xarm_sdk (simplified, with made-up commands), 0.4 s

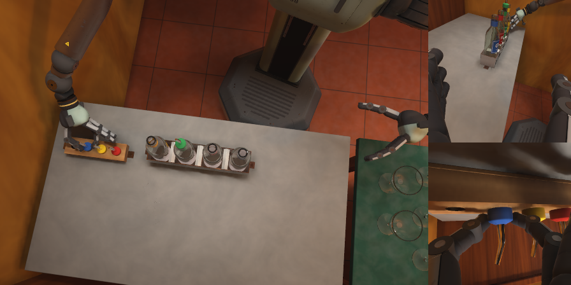R 699 -506 51, 61 47 -63, -61 79 0, 23, tips 0 -20 144, 23 93 137, 0 20 146, -23 97 134. L 343 286 255, 47 -85 -22, -86 -50 9, 126, tips 0 76 145, 23 -74 147, 0 -74 147, -23 -74 147. Base. Camera 718 -20 1169, -18 -8 -98, -41 91 0
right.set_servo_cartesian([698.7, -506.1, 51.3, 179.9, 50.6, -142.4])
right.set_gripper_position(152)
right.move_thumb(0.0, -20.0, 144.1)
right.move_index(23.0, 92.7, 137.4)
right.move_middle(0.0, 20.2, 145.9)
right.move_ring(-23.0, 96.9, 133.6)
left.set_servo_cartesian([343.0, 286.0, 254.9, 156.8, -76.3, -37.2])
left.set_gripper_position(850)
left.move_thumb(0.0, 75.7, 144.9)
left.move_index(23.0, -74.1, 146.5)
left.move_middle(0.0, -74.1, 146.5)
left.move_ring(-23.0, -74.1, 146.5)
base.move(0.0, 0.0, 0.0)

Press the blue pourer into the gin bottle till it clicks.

right.set_servo_cartesian([696.2, -502.8, 110.3, 179.9, 50.6, -142.4])
right.set_gripper_position(54)
right.move_thumb(0.0, 7.8, 129.5)
right.move_index(23.0, 89.7, 139.4)
right.move_middle(0.0, -21.9, 121.0)
right.move_ring(-23.0, 86.4, 140.5)
base.move(0.2, 0.1, 0.0)
